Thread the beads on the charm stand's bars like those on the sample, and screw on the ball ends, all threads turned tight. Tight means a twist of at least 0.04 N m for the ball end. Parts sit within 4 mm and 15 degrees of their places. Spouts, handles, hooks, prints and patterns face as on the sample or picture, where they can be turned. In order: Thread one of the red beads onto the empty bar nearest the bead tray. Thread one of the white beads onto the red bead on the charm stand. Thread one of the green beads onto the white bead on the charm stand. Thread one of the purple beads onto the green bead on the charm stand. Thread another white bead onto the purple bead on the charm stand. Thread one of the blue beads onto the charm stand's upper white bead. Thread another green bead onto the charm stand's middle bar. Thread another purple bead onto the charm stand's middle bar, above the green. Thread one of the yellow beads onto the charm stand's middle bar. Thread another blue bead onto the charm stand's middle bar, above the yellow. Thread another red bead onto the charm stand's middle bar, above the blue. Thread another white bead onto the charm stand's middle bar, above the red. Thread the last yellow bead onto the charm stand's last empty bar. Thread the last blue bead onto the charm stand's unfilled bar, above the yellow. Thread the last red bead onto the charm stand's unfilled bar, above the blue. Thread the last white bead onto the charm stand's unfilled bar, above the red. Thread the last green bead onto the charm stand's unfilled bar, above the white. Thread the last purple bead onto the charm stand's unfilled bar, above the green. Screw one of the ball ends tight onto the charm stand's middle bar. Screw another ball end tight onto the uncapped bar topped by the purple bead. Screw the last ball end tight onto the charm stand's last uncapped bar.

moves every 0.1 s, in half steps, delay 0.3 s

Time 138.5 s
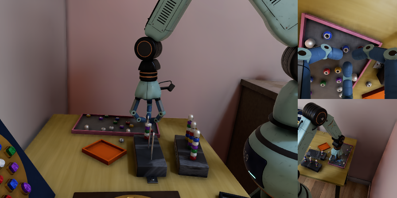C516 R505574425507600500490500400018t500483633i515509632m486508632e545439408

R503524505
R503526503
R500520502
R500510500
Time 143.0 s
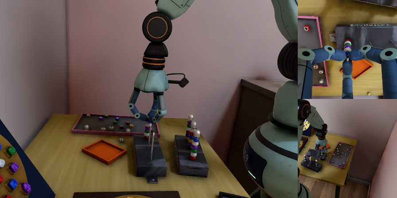C516 R505559392500600500459500409009t500488633i511506633m489507634e557428392

Rm496502500
hold
Rm499500499
hold
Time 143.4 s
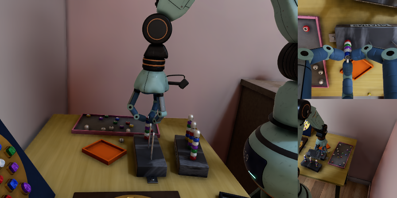C516 R505560392500600500459500409016t500484633i514508633m486508634e557428392

hold
R500478500
R499458502
R491454513500504500500
R479462526500506498500
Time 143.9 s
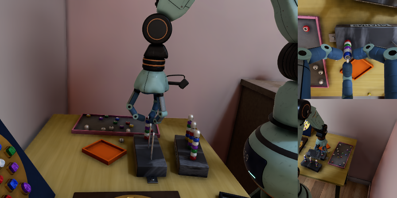C516 R505558392500600500459500409019t500483633i515508633m485509633e559427392

R462484548500510498500
R447508569500514500500
R440528576500516500500
R440540576502516500500
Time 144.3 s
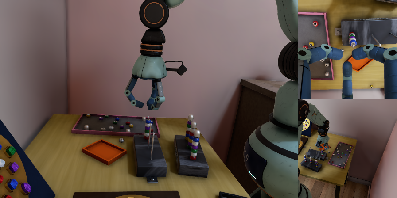C516 R501550398500600500455500411019t500483633i515508633m485509633e561426394

R444552573502516501500
R447558570500516502500
R451562568500516502500
R453562561502516501500
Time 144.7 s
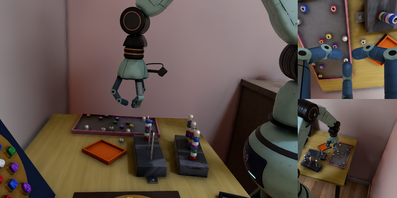C516 R488558415501600500444500417019t500483633i515508633m485509633e548435401

R466552545502512501500
R478540528500508502500
R489520513
hold
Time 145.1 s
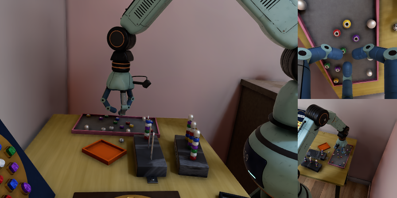C516 R478571428501600500436500423019t500483633i515508633m485509633e536448409

hold
hold
R500512498
R499524496
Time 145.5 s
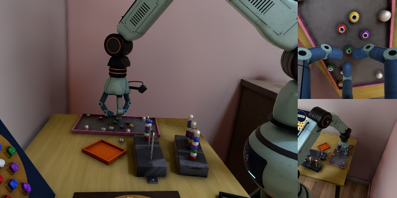C516 R477574429500600500434500425019t500483633i515508633m485509633e535450410

R499526496
R500520498
R500512500
hold
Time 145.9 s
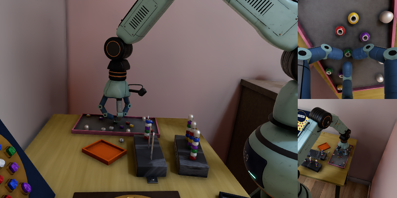C516 R476577429500600500434500424019t500483633i515508633m485509633e533452410

hold
Rt500505500i495498500m504498500
hold
Rt500505500i495498500m504498500
Rt500504500i495497500m505497500
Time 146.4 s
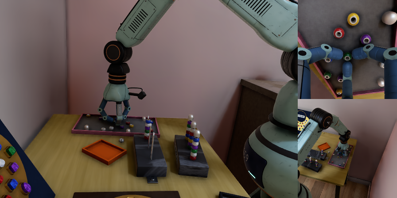C516 R476579429500600500434500424019t500483633i515508633m485509633e533453411

Rt500504500i495497500
Rt500501499i498499498m502499498
Ri498499497
hold
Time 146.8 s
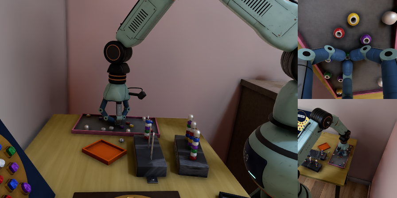C516 R476579429500600500434500424009t500488633i511506634m489507634e533453411

hold
hold
R504480491500498500500
R511458479500496500500
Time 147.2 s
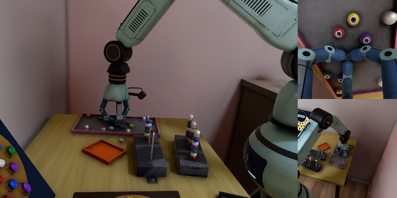C516 R476579429500600500434500424010t500488633i511506633m489507633e533453411

R527444457502492500500
R540438437500488500500
R546434427500486500500
R546434425500486498500
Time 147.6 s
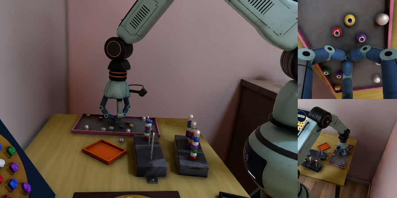C516 R478573426500600500436500423010t500488633i511506633m489507632e537447407

R545438423500486498500
R547444421500488498500
R552450415500486498500
R553460413498486499500
